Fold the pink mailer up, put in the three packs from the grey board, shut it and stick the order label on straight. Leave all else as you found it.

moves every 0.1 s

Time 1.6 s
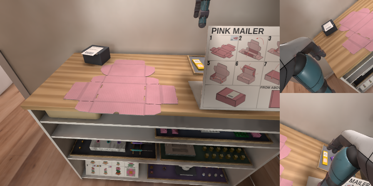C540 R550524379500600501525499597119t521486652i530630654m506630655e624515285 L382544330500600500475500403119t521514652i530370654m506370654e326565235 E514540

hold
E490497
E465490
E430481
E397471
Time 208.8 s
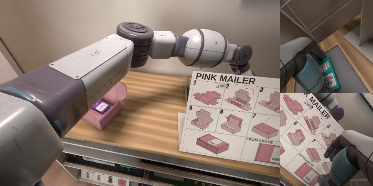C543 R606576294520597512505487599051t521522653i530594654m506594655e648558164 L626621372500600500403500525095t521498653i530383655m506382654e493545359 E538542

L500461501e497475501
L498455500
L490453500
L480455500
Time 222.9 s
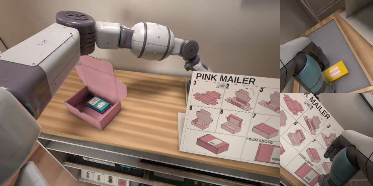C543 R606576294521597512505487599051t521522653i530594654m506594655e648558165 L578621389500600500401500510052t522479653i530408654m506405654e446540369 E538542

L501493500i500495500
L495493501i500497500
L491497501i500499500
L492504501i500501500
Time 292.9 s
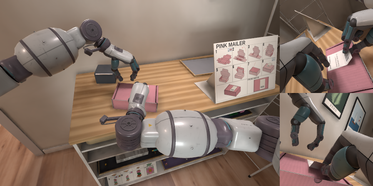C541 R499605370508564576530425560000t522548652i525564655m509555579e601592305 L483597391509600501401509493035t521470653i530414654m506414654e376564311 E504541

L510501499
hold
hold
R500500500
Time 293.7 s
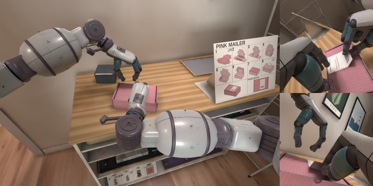C541 R499605370508564576530425560000t522548652i525564655m509555579e601592305 L484597391509600501401509495035t521470653i530414654m506414654e379565313 E504541

hold
hold
L521508496500506504500e517497512
L541515493500511507500e534497522
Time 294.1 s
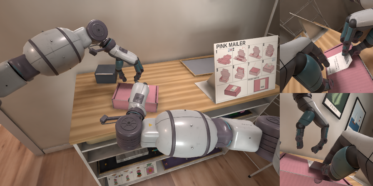C541 R499605371508564576530425560000t522548652i525564655m509555579e601592305 L486598391508600501400508497035t521470653i530414654m506414654e381565314 E504541

L545521492500512507500e538501522
R502501501 L530522496500508505500e526504513
L513519497
L503516498500501501500
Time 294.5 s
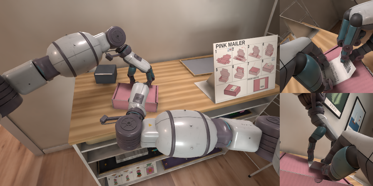C541 R499605371508564576530426560000t522548652i525564655m509555579e601592305 L499607389500600500400500509035t521470653i530414654m506414654e392566320 E504541

L499512499
L499515500t500500501m500499501
hold
Lt500498500i500501500
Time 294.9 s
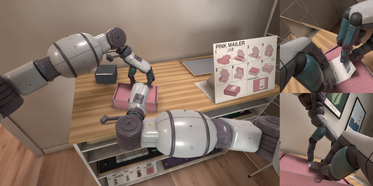C541 R499605371508564576530425559000t522548652i525564655m509555579e601593305 L499607389500600501400500509035t521470653i530414654m506415654e392567321 E504541

Lt500494499i500503500m500501500
Lt500495499
Lt500496499i500502500
R500499501t501505499i501495499
R500498502t499500500i500499500 Lt500497500i500501500m500500501
Rt500499500i500501500 Lt500496500
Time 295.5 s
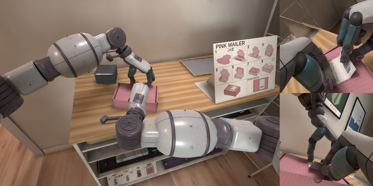C541 R499605371508564576530425559000t522547653i525564655m509555579e601593305 L499607389500600500400500509035t521471653i530415654m506415654e392567321 E504541

R501498503 Lt500495500i500502500
Rt500502500i500500499
R501499503t501503499i500502500 Lt500496500i500501500
R501499503i499504500 Lt500497500
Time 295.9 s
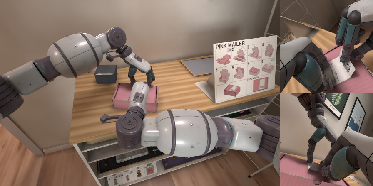C541 R499604372508564576530425559000t522544654i526561654m509555579e601592305 L499607389500600501400500509035t521470653i530415654m506415654e392567321 E504541

R501499504t501500498i499509500 Lt500498500
R501498503t501505498i499506500
R501498503t500502498i499507499 Lt500499500i501500500m500499501
Rt500504499i500502500
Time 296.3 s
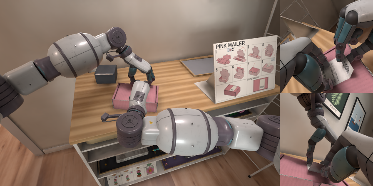C541 R499603372508564576530425559000t522543653i525568654m509555579e601592305 L499607389500600501400500509035t521470653i530415654m506415654e392566321 E504541

R501498502t499499499i499506501m500500502
R501498500t499498500i499507501
R500498496t499493500i499510501m500499509
R499499493t499491499i499510500m500499505
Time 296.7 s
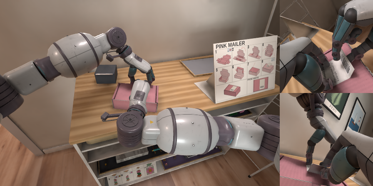C541 R500603372508564576530425559008t522537653i524575655m509555582e602592305 L499607389500600501400500509035t522470653i530415654m506415654e392566321 E504541

R499498491t499492499m500497506
R498497490500500500500m500499505
R498496488t499499499m500499504e498498502
R502492486m500500503e503495501 Li499499501
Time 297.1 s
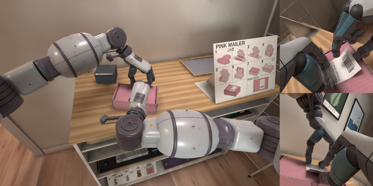C541 R500602369509563577530425559020t522528653i523582655m509553590e601592305 L499607388500600500400500510034t525470653i531415654m506416654e392566321 E504541

R511485483t499501499m500501502e511496496
R525480484t499503499e524505483 Li499499500
R540477489t499505499m500501502 Lt496501500
R552478497t498508499m500501501
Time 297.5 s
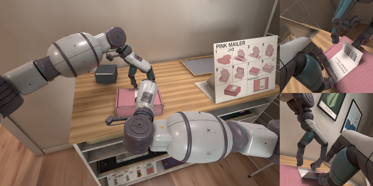C541 R508596364509564577530425559024t523524653i523583655m509554592e610593300 L500607388501600499400501510034t523469653i531414654m506414655e392567321 E504541

R558483504t497509498e555479469
R559490510t496510498e555476466 Li499500501
R558493513t497506499e553475463 Lt500501500
R546494510e539481469
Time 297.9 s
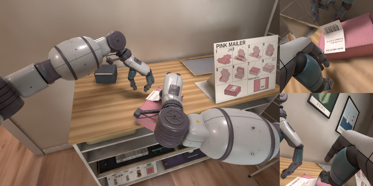C542 R531591366509564576530425559014t520534652i523583655m509554593e631584286 L499611388500600499400500509035t522470653i530414654m506414655e392568319 E504541

R525496503t500501501e521489483
L500500499
Rt501498501
Rt501498501
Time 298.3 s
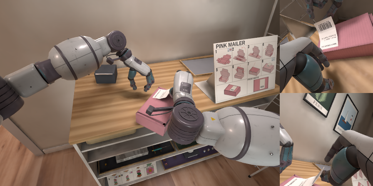C541 R537590368508564576530425559013t520535652i523583655m509554593e636581282 L499610389500600500400500509036t522470653i530414655m506414655e392568320 E504541

Rt501497501
hold
Rt501498500
Rt501498500
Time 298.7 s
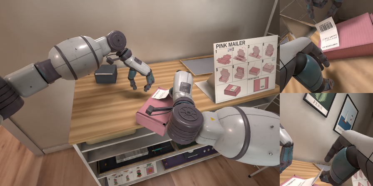C541 R537590368509564576530425559016t521532653i523583655m509554593e636581282 L499611389500600500400500509036t522470653i530414655m506414655e392568320 E504541

hold
Rt501499500
R500500499 L500500500
hold
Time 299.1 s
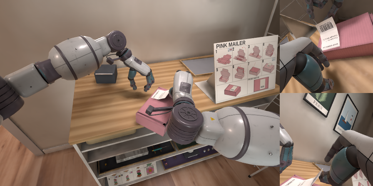C541 R537590367509564576530425559018t522530653i523583655m509554593e636581282 L499611388500600500400500509036t522470653i530414655m506414655e392568320 E504541

R500500500500499500500 L500496500
R501500502500493500500 L499479497500498499500
R501500502500487500500 L499461493501495498500t500498500i500502500m500502500e489485498
R502499501500484500500 L498461485502490496500t500495500i500505500m500506500e476486490
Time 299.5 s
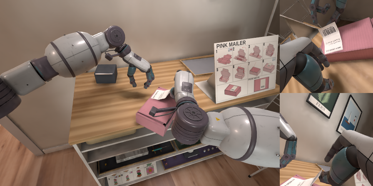C542 R537590368503564577525425562018t522530653i523583655m509554593e640579278 L499603387501600500400501506035t522470653i530414655m506414655e390565319 E504541

R501499500500482500500 L497475477503485494500t500491500i500508500m500509500e465493481
R501500502500482500500t499501500 L494490473503482493500t500490500i500510500m500506500
R501501503500482501500 L494494473504481492500t500496500i500505500m500506500
R501501503500482501500 L496496473503482492500t500496500i500504500
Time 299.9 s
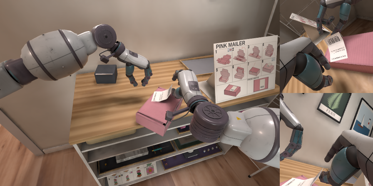C541 R537590369485564575510425566017t521531653i523583655m509554593e650573268 L498596378509599506402510484017t522461653i529424655m506423655e376564311 E504541

R502501502500481501500e519481474 L497497474503482492500t500499499i500502499m500502499
R501500502500481501500 L500498475503482493500t500492498i500506498m500503498
R501500502500482501500 L502499477503481493500t500499500i500501500m500501500
R501500502500482500500 L505501480503481492500t500497500i500501500m500502500
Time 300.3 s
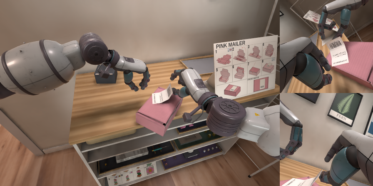C541 R536590370469564570496425566017t521531653i523583655m509554593e656566259 L498595370515598513409519463009t522456652i529428653m506426654e365565302 E504541

R501501502500482500500 L508503484504482492500t500494498i500504499m500503499
R501501502500482500500 L512505486504482493500t500501500i500499500m500499500
R501501502500482501500t500499500 L516506488504482493500t500503501
R501500503500482501500 L518507491503481493500i500496501
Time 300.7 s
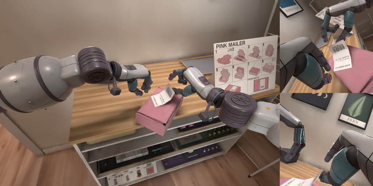C541 R535590370452564560478425563017t521531653i523583655m509554593e659564254 L502596363521595523426531441008t522456652i529427654m506427654e364572299 E504541

R501501502500483500500 L520509493503481493500
R501500502500488500500 L520509494504481493500
L519509494504483493500e526533505
L513506495503488495500
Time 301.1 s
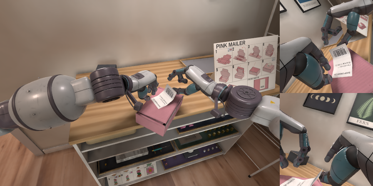C541 R535590370443564551468425558018t521530653i523583655m509554593e660565252 L509599361523592532444539427012t522458653i529426654m506426654e372585300 E504541

hold
L500501500
hold
Rt501501500
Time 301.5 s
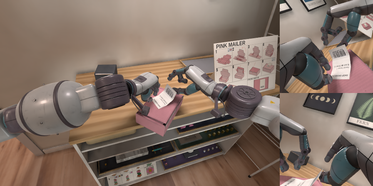C541 R535590370442564551468425558018t521530653i523583655m509554593e660565252 L511600360523591535451542424012t522458653i529426654m506426654e374588300 E504541

hold
R500500499500501500500 L500500499499501501500t500502500i500498500m500498500
R500500498500508500500e501494501 L499499497495504502500t500506500i500494500m500494500
R499500498500515500500 L498497494491506502500t500509500i500491500m500491500
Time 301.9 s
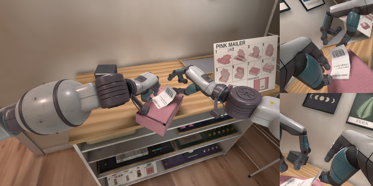C541 R535590370444564553471425559017t522531653i523583655m509554593e660565252 L511600360523592533449540424016t522460653i529424654m506423654e374587301 E504541

R499499497501519501500 L498495492488508502500t500510500i500490500m500490500
R499500496501520500500e496503509 L498496491488509503500
R500500496501521500500e493505514 L499498493488509504500t500504500
R500500497501521500500e490508518 L500499494489508504500
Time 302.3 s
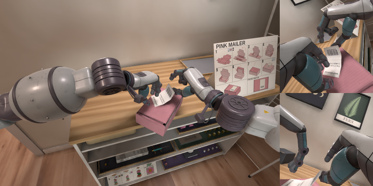C541 R536589369460563567488424564017t522531653i523583655m509554593e658565256 L511599356522596515439526425035t521469653i530414654m506414654e372579303 E504541

R499501497500520500500 L501500496491507503500
R499501497500520500500t499500500 L501501497493507503500
R498500497501521500500 L502503498494506504500
R499500497501521500500e477521530 L502503499495506504500
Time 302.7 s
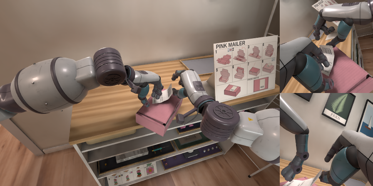C541 R537590369479562576506424564017t521531653i523583655m509554593e653571264 L511599354518598503431515429036t521470653i530414654m506414654e374575306 E504541

R499500497501521500500 L503504499495506504500
R499500497501521500500 L504504499496506504500
R497500497501521500500t500499500e467522535 L504504499496505504500
R498501497500520500500 L504504500496505504500
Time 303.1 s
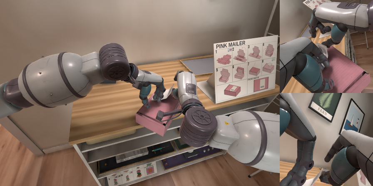C541 R537589368499561579524423559017t521531653i523583655m509554593e642580276 L512601353512599496425507435036t521470653i530414654m506414654e377574309 E504541

R498500498500513499500 L502502500
R499501499500506499500
hold
hold
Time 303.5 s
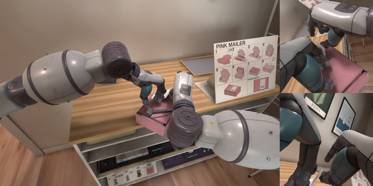C541 R537589367509561579530423556018t521530653i523583655m509554593e636583281 L513602353510599494423504437036t521470653i530414654m506414654e378573310 E504541

hold
Rt501501500
hold
R499500501 L499500500
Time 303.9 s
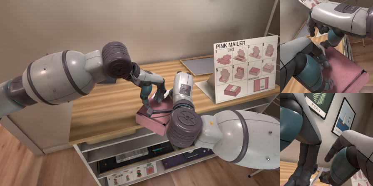C541 R537590367509561579530423556018t521530653i523583655m509554593e636583281 L513602353510599494423504436036t521470653i530414654m506414654e378573310 E504541

L499500500
hold
hold
L501509500
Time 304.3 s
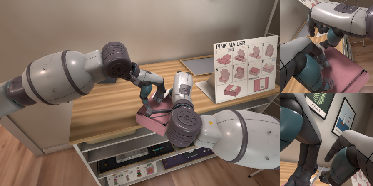C541 R537589367509561579530423556017t522531653i523583655m509554593e636583282 L512602353510599494423504436036t521470653i530414654m506414654e378573310 E504541

L502516500
L501518499e500505498
L500512500
L500510500
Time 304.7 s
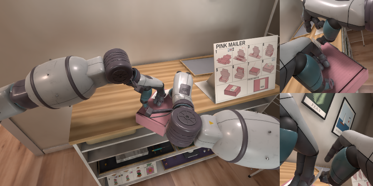C541 R537589367509561579530423556017t522531653i523583655m509554593e636583282 L513607353510599494423504436035t522469653i530414654m506414654e378575309 E504541

R500500501 L500510501
R498501505 L498510504
R495501510t499500500 L495510509t499502501
R493501512 L493510512
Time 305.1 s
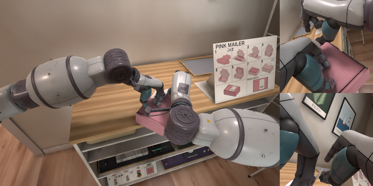C541 R536589370509560579530423556017t521531653i523583655m509554593e635584283 L512607355509599493423503436036t526470653i530414654m506414654e378575310 E504541

R493501512 L492510514
R496502509 Lt491501501m499500501
R498501505 L496510506t491502500
Lt489502500
